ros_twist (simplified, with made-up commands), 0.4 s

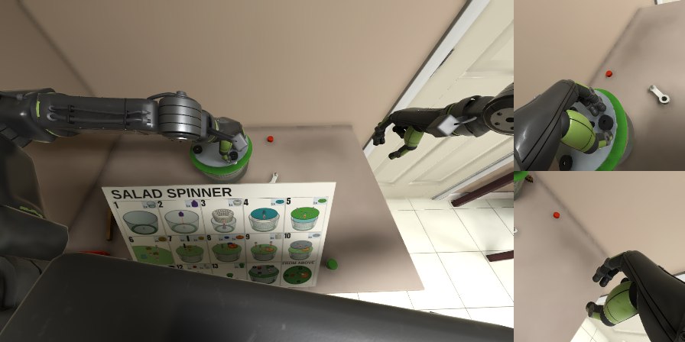R 453 -267 197, 0 0 -100, 90 45 -1, 33, tips 15 23 124, 24 71 125, 7 70 125, -10 40 66, -21 39 60. L 416 127 151, 1 0 -100, -95 31 -1, 32, tips 15 -23 125, 23 -70 125, 6 -71 125, -10 -41 66, -21 -39 60. Base. Head 9 56. Camera 92 10 560, 55 8 -83, 15 -99 0

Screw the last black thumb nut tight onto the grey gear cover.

right_twist: {linear: {x: 0.000, y: 0.000, z: 0.000}, angular: {x: 0.00, y: 0.00, z: 0.00}}
right_gripper: {position: 0.033}
right_thumb: {thumb_x: 0.000, thumb_y: 0.000, thumb_z: 0.000}
right_index: {index_x: 0.000, index_y: 0.000, index_z: 0.000}
right_middle: {middle_x: 0.000, middle_y: 0.000, middle_z: 0.000}
right_ring: {ring_x: 0.000, ring_y: 0.000, ring_z: 0.000}
right_little: {little_x: 0.000, little_y: 0.000, little_z: 0.000}
left_twist: {linear: {x: 0.000, y: 0.001, z: -0.020}, angular: {x: 0.00, y: 0.00, z: 0.00}}
left_gripper: {position: 0.033}
left_thumb: {thumb_x: 0.000, thumb_y: 0.000, thumb_z: 0.000}
left_index: {index_x: 0.000, index_y: 0.000, index_z: 0.000}
left_middle: {middle_x: 0.000, middle_y: 0.000, middle_z: 0.000}
left_ring: {ring_x: 0.000, ring_y: 0.000, ring_z: 0.000}
left_little: {little_x: 0.000, little_y: 0.000, little_z: 0.000}
cmd_vel: {linear: {x: 0.000, y: 0.000}, angular: {z: 0.000}}
head: {pan: 0.00, tilt: 0.00}
